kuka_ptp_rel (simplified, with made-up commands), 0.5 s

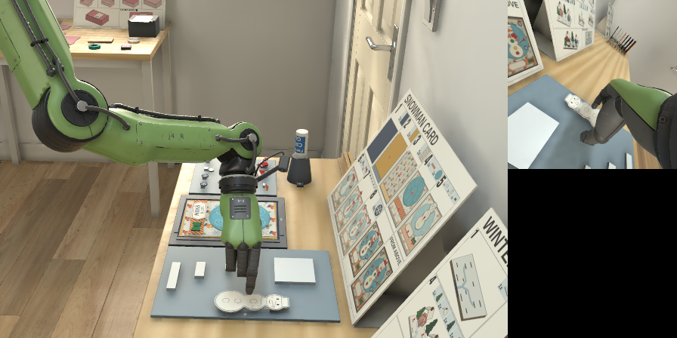R joints 1 33 72 -95 121, 312 -516 41, -1 -4 -100, -62 -79 3, 35, tips 15 12 125, 15 81 126, 6 44 74, -10 40 66. Torso joints 854. Base. Camera -214 -1126 645, 59 67 -45, 76 -65 2

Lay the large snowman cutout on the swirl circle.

PTP_REL {A1 0.41, A2 -0.18, A3 -0.28, A4 -0.07, A5 -0.16}
GRIP(35.5)
SET_base({forward 25.4, left -0.8, turn_left -3.61})
